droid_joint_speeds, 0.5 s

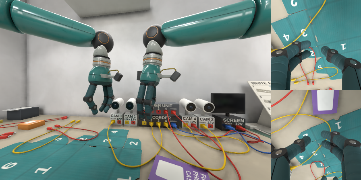R joints 111 40 -75 89 100 -86 -87, 483 5 991, 0 9 -100, -95 33 3, 21, tips 0 -19 146, 12 18 146, -12 19 146. L joints 114 62 -87 99 102 -86 41, 501 175 995, 3 7 -100, -95 32 -1, 20, tips 0 19 145, 12 -18 147, -12 -18 147. Torso joints 449. Base. Head 7 0. Camera 195 10 1064, 99 12 0, 12 -99 0

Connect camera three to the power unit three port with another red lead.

[-0.01, 0.02, 0.00, 0.01, 0.00, 0.00, -0.01, 0.83, 0.000, 0.000, 0.000, 0.000, 0.000, 0.000, 0.000, 0.000, 0.000, 0.00, -0.02, 0.00, -0.01, 0.00, -0.01, 0.01, 0.84, 0.000, 0.000, 0.000, 0.000, 0.000, 0.000, 0.000, 0.000, 0.000, 0.000, -0.037, 0.101, 0.029, 0.00, 0.00]
